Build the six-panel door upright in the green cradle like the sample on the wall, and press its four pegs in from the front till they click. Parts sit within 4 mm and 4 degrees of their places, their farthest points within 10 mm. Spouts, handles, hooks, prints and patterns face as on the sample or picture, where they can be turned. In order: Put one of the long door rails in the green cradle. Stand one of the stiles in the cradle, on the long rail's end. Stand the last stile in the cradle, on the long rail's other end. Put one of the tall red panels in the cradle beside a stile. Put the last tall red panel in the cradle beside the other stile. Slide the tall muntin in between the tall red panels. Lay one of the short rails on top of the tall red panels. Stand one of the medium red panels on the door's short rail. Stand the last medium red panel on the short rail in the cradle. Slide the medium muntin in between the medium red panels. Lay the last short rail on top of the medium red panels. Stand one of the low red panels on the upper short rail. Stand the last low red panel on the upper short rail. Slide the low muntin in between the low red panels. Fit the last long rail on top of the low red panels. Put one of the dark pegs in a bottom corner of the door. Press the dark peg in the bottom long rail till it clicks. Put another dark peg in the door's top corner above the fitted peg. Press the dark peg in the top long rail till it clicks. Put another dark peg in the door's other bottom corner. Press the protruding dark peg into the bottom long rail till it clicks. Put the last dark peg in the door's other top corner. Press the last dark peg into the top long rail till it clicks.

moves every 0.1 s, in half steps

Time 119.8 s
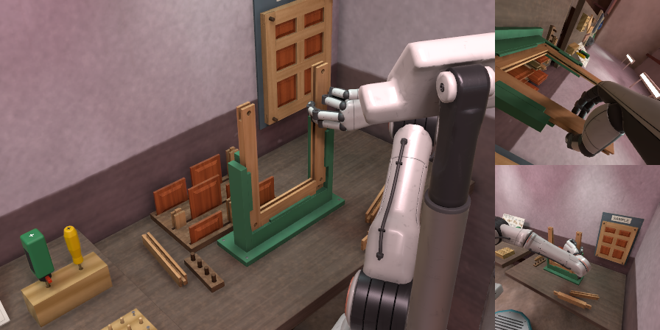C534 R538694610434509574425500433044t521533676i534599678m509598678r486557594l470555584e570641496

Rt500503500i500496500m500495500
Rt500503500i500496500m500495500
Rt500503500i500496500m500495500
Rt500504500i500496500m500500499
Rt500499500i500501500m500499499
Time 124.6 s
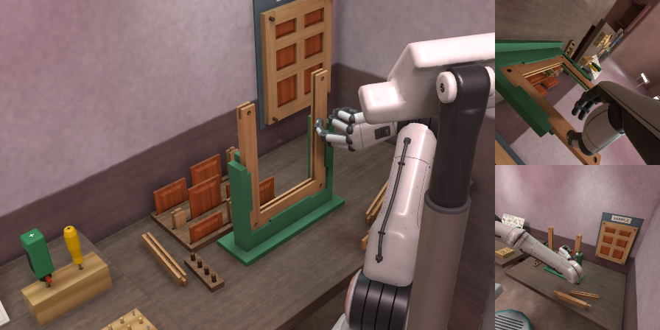C534 R542700600434500575428526436032t522542675i533595677m509595677r486557591l469556582e570636490

R490504480532494483500t500506499i500497500m500497499r500500498l501500498
R488506481529496482500t499491502i501504501m500505501r500500502l500500502
R484506481531494481500m500503501l500499502
R481508479531494481500
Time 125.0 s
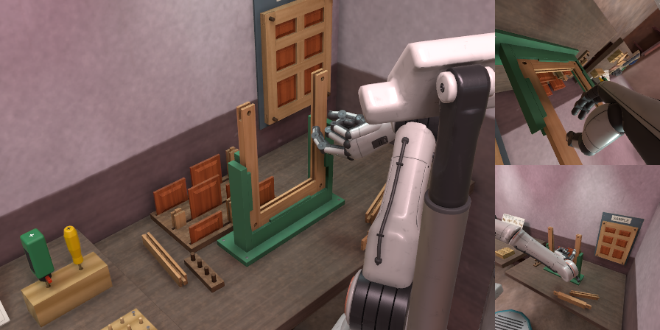C534 R539701596430491571435550443042t521535676i534598678m509599677r486557593l469555584e568633487

R478508483531494481500
R477508485531494481500l501500500
R475506486531492481500
R473508487531492481500
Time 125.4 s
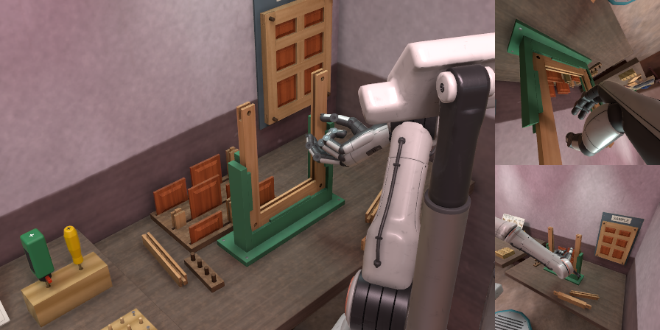C534 R534703593425484564446571455044t521534677i534599678m509599678r486557593l470555585e565629483

R470508490531492481500
R467508493529492482500
R467508493529492482500
R466506496531492481500
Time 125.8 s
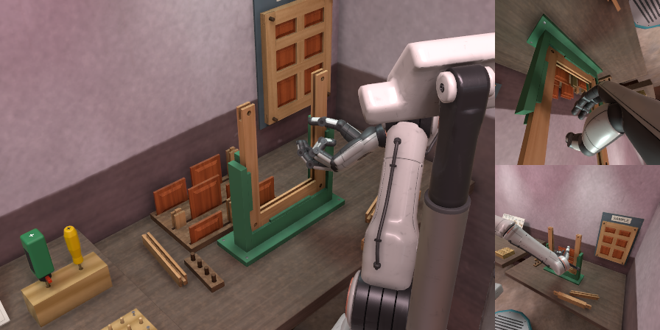C534 R526705591419480555459587471044t521534677i534599678m509599678r486557593l470555585e562627481

R466508496531492481500
R465508499531492481500
R463508499529492482500
R462506502529492482500
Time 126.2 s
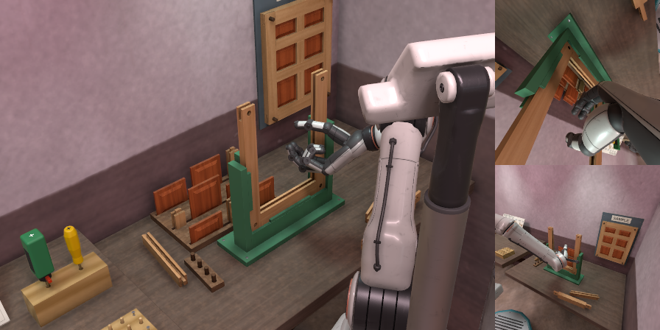C534 R518707591413480544473596491044t521534677i534599678m509599678r486557593l470555585e559626480

R460508503531492481500
R463508504529492482500
R462508506529492482500
R462506506531492479500
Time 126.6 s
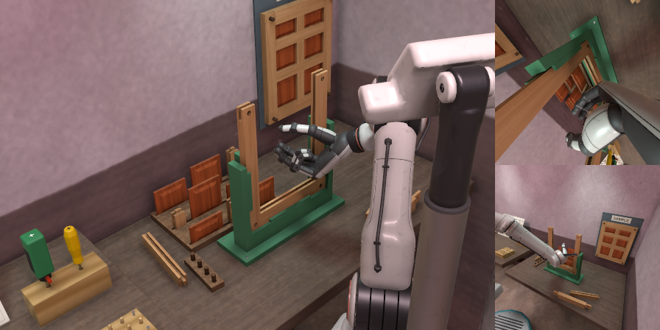C534 R511709592408482534485598511044t521534677i534599678m509599678r486557593l470555585e555626480

R462506506529492480500
R462506508529490482500
R461506511531490481500
R464506512529492480500
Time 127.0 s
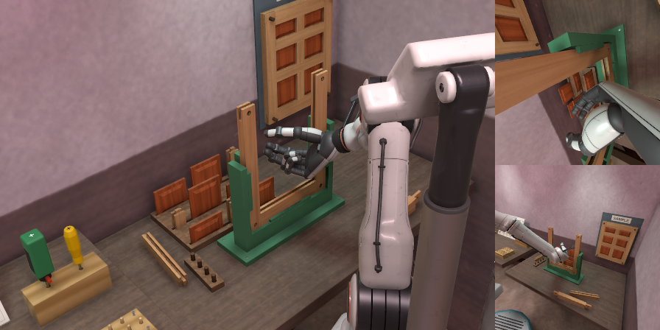C534 R501711594403490522499593536044t521534677i534599678m509599678r486557593l470555585e552626481

R464506512529492480500
R465506514529490480500
R465506516529490480500
R467504519529490482500
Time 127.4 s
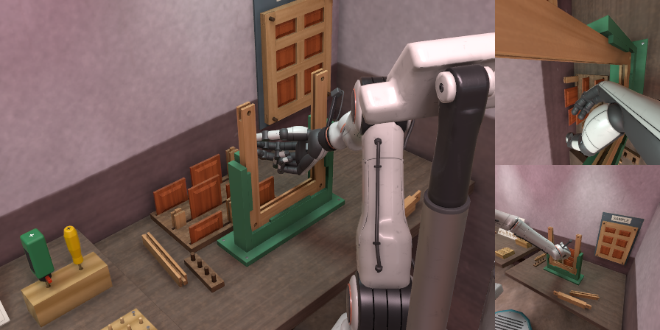C534 R493714597401501512508582556044t521534677i534599678m509599678r486557593l470555585e549626482

R467504519529490482500
R468504521529490480500
R468504521529490480500
R468506523529490480500
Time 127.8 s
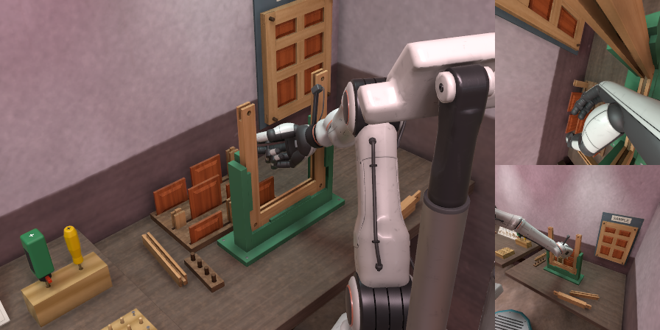C534 R486716602401514505513566574044t521534677i534599678m509599678r486557593l470555585e546628485

R469506525529490480500
R470506527529490480500
R472504526529488480500
R472504526529488480500
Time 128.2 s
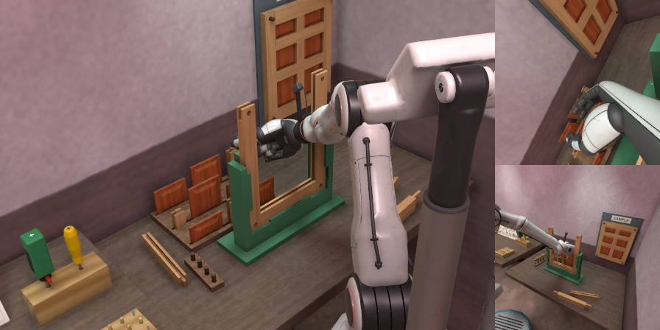C534 R480719607404529500514546588044t521534677i534599678m509599678r486557593l470555585e543631489

R470504527529488480500
R470504529529490480500
R474506527529490480500
R472506526529488480500
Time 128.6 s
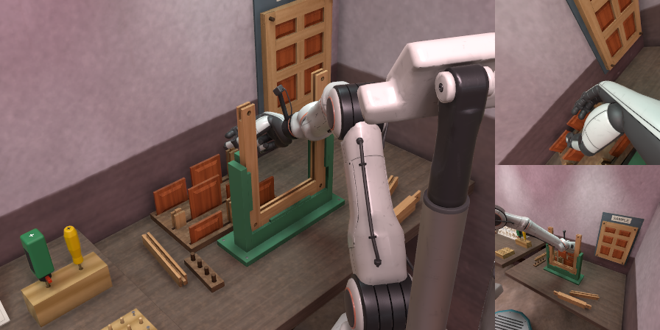C534 R474721614410544498510524596044t521534677i534599678m509599678r486557593l470555585e540635493

R472506528529488480500
R472506528529488480500
R473508525527488481500
R473506525529488480500
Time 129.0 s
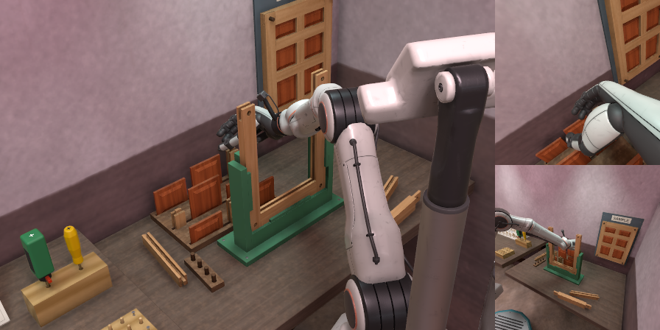C534 R468724621418558499501503600044t521534677i534599678m509599678r486557593l470555585e537639498

R473506525529488480500
R475508525529488480500
R477510524528488478500
R476510522528488478500
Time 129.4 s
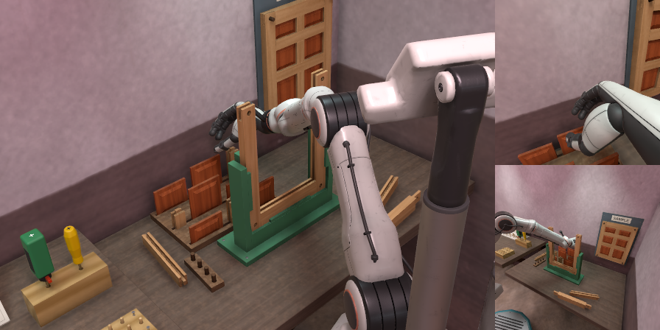C534 R463728627429570505489482598044t521534677i534599678m509599678r486557593l470555585e534643501

R476510520527486481500
R478512520526486479500
R479512519528488478500
R481512516528488478500
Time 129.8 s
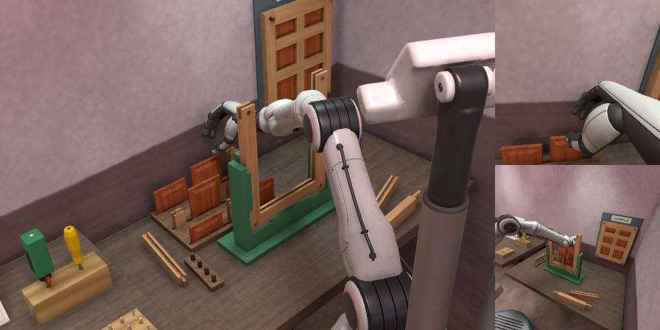C534 R458731632441579513474466590044t521534677i534599678m509599678r486557593l470555585e530648505

R487512511521490483500
hold
hold
hold
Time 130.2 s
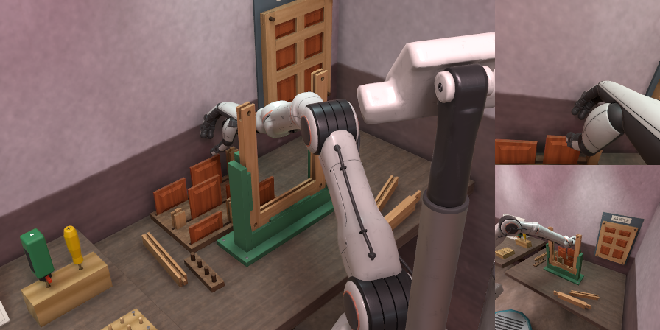C534 R458733633445582516469462587044t521534677i534599678m509599678r486557593l470555585e529650506

hold
hold
hold
R500496496
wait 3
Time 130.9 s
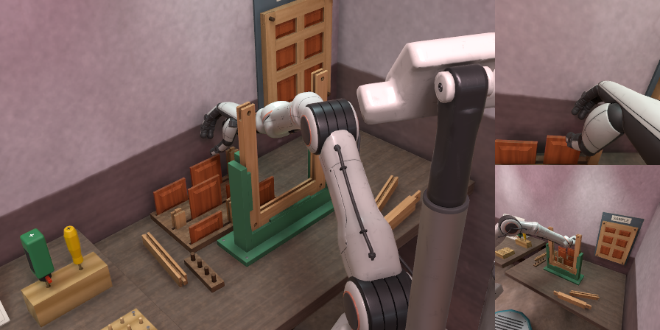C534 R458733633444582516470462587044t521534677i534599678m509599678r486557593l470555585e529649506

R493506505511492489500
R488514509522486480500
R486520508524486478500
R489516504521488481500
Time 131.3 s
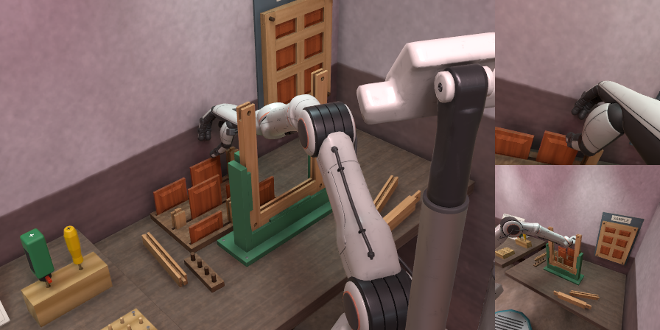C534 R456736635451585521460457581044t521534677i534599678m509599678r486557593l470555585e528652507

R494514502516492485500
R498512501510496492500
R499508498
hold
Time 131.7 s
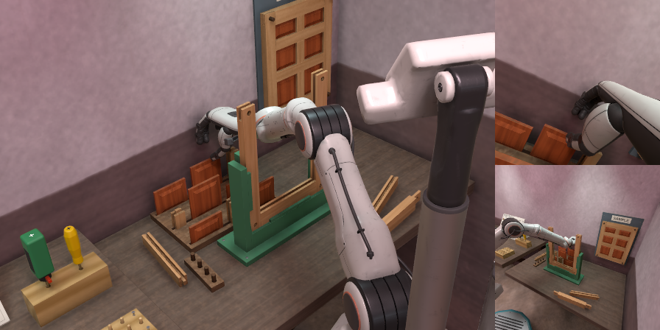C534 R455740636458587527451453574044t521534677i534599678m509599678r486557593l470555585e527654508

R501498497500500500500
R501498497
hold
hold
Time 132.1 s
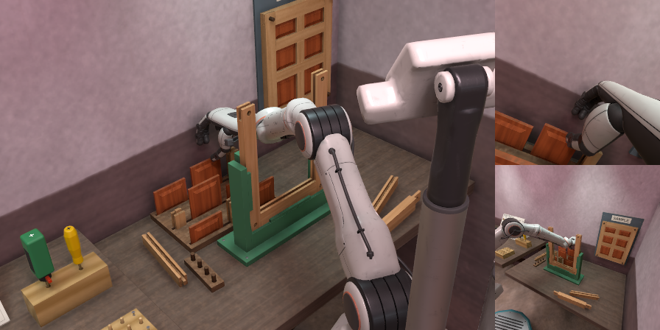C534 R455740636458587527451454574044t521534677i534599678m509599678r486557593l470555585e527654508

R502512499t500503500i500498500m500498500
R501530502501500502500t500505500i500496500m500496500
R500548500t500505500i500496500m500496500
R501552497t500504500i500496500m500496500
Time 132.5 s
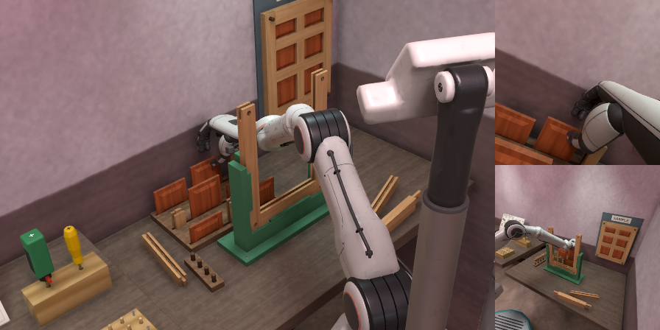C534 R455746637458587527451453574036t521538677i534595678m509595678r486557593l470555585e526657510

R501554497t500504499i500499500m500499500
R501552497t501514497i499493499m500494498r500500497l500501497
R501542497t500502500i500499500m500499500r499500500l500501500
R501526497t501509498i499495499m500495499r500500498l500500498
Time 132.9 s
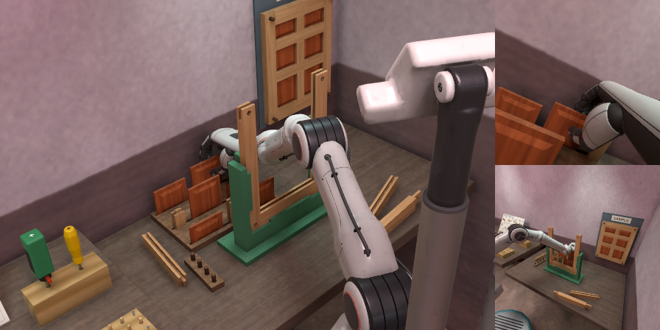C534 R455758636458586527451453574023t522547675i533591677m509591677r486557592l470556584e525663513

R501510497t499493502i500502501m500501502r500500502l500500502
Rm500501501
hold
hold
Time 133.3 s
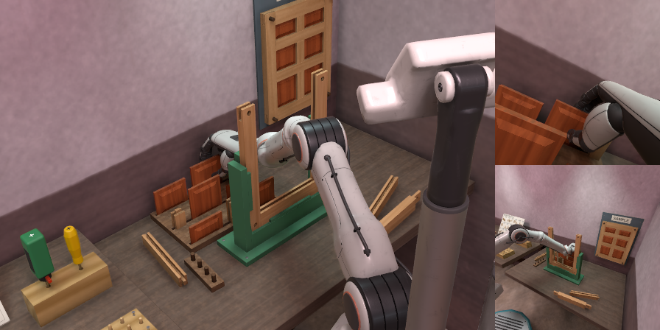C534 R455759636458586527451453574029t521542677i533592678m509592678r486557594l470556585e525664514

Rt501511500i497493500m497491500
Rt502514500m497492501
Ri498493500m497492501
Rt501511499i499493500m499490499
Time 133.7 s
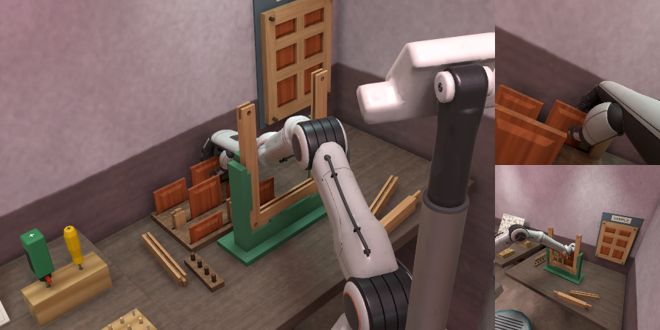C534 R455759636458586527451453574016t522549678i531587679m505586680r486557594l470556585e525664513

Rt501517496m499489498
Rt502524493i499493499m500487496
Rt502526492i499491498m501487494
Rt501526492i499490498
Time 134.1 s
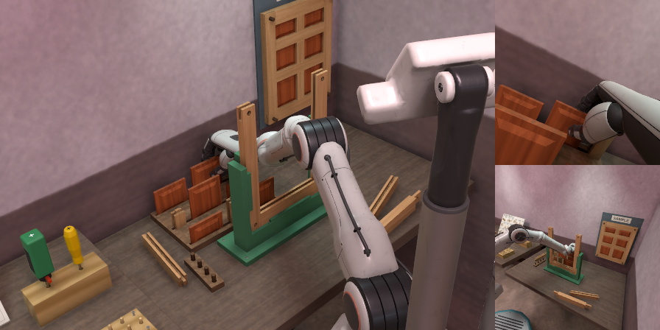C534 R455759636458587527451453574014t521551678i530586680m504585681r486557594l470556585e525664513

Rt501527491
hold
hold
R500486500
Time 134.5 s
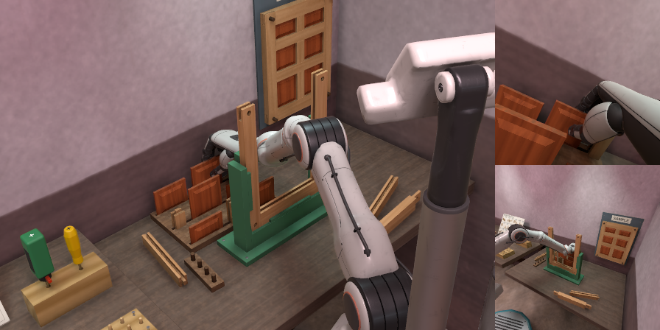C534 R456759636458587526451454574013t521551678i530586681m505585681r486557594l470556585e525664513

R500474500
R499464498500500500500
R504462494495502498500
R517450489489508498500
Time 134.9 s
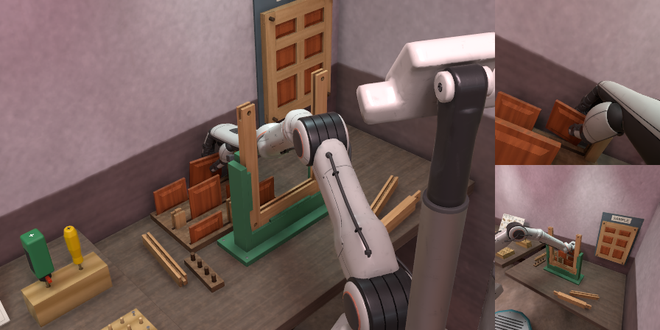C534 R456753635460588524451457576010t521553678i530586681m505583680r486557594l470556585e526660512

R534436482484516502500
R554426483483520505500
R570428486484520502500
R580436490493514498500
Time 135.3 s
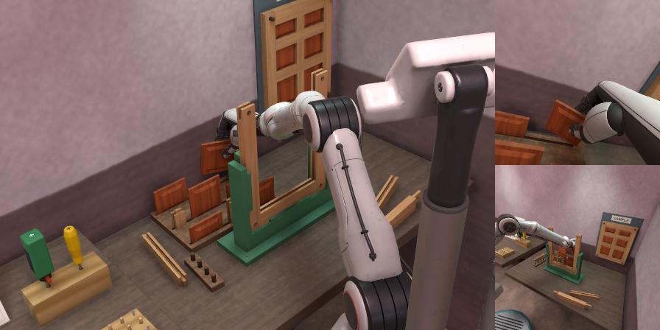C534 R469738632460590520464465586010t521553678i530586681m505583680r486557594l470556585e530647504

R584446491500506496500
R586454473505494491500
R580460452508484488500
R561468431508476486500
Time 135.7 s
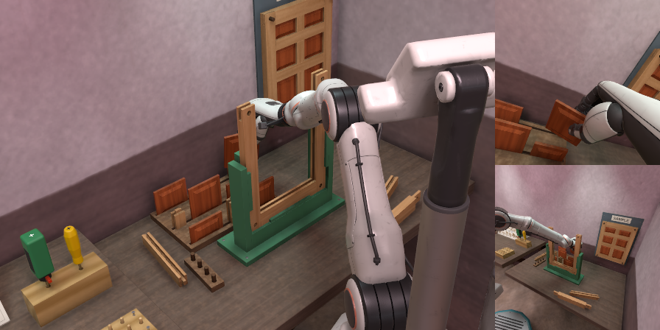C534 R485730627465591522459463583010t521553678i530586681m505583680r486557594l470556585e538637496

R547474417507472484500
R538478406504474483500
R536482404498480484500
R542488409492486484500
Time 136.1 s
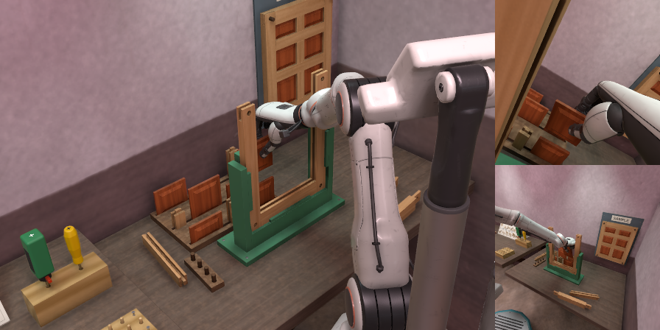C534 R495725608472594521441466573010t521553678i530586681m505583680r486557594l470556585e543627483

R550494414489490487500
R553500421486492491500
R547504432484494491500
R532504451485496495500
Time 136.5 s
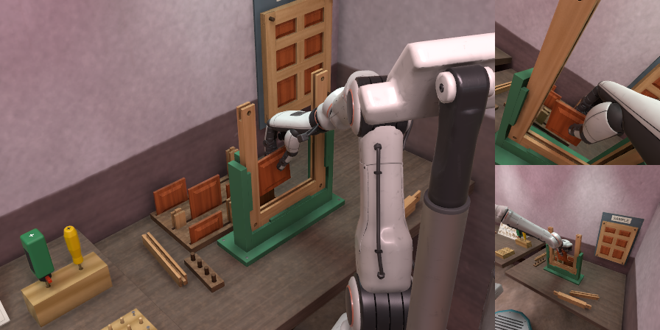C534 R507725590478597511435477573010t521553678i530586681m505583680r486557594l470556585e546621472

R519504467490498495500
R509504484
R503500490497498499500
R500498496
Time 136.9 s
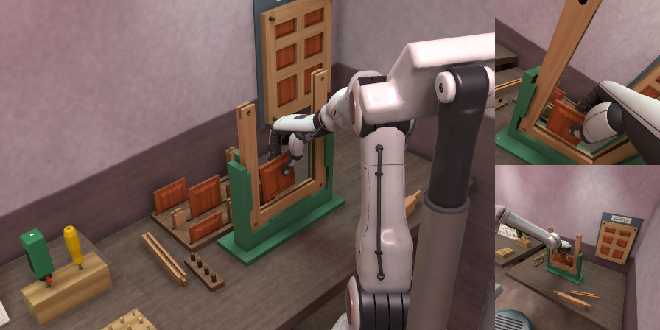C534 R508726587479598508434480573010t521553678i530586681m505583680r486557594l470556585e546620470

hold
hold
hold
hold
R496502495496496501500
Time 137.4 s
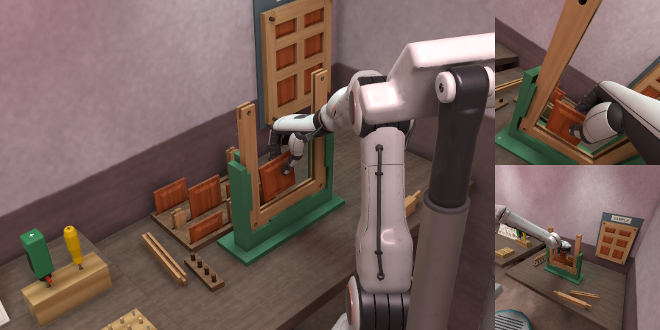C534 R508726587480598507434481573010t521553678i530586681m505583680r486557594l470556585e546620470

R493506492494494502500
R493508492495492504500
R490506491497492503500
R487508488497494503500
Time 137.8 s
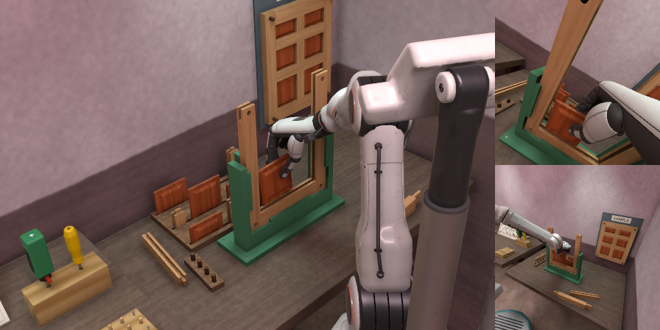C534 R507728585477597503431482570010t521553678i530586681m505583680r486557594l470556585e547622473

R483508485497496503500
R486510486494498507500
R492508490491500510500
R496512495492500507500
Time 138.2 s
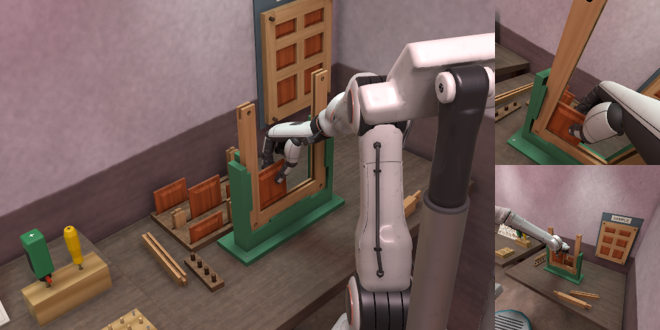C534 R503730582473596498430482569010t521553678i530586681m505583680r486557594l470556585e547623475

R496516495
R498518494
R499516496501500502500
hold
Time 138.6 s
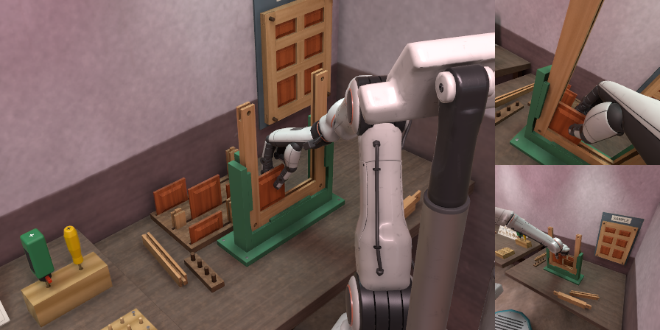C534 R503734582471596497430481569010t521553678i530586681m505583680r486557594l470556585e547624478

hold
R499500496
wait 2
Rt499502499i500495499m501494498
Rt499500500i500499500m500499500
Rt500499500i500501500m500501500
Ri499502500m499502500
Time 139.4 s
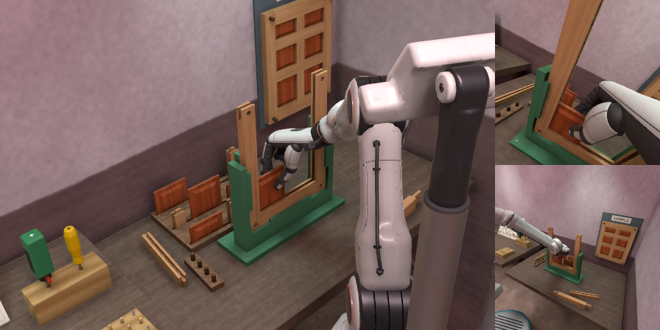C534 R502734582471596497431481569013t521550678i530586681m505584680r486557594l470556585e547624478

Rt500499500i499503500m500503500
Rt500498500i499503500m500503500
Rt500492499i501505499m501507499
Rt500489498i503508498m502511498
